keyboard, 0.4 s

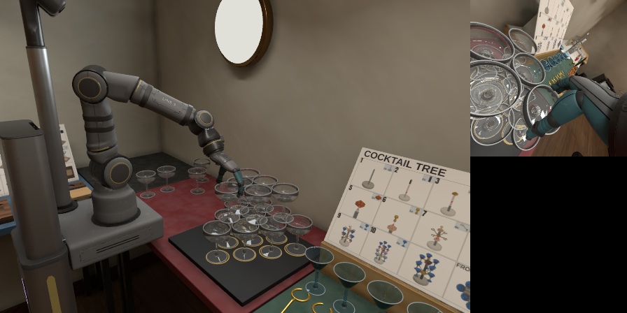R -12 390 885, -1 100 0, 76 0 -65, 78, tips 13 -7 104, 18 82 105, 3 83 105. Base. Camera 1447, 0 31 95, 100 -2 0

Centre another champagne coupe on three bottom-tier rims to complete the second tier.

> d3 f12 w2 x13 thumb 0 -32 -1 index 1 21 0 middle -1 13 1
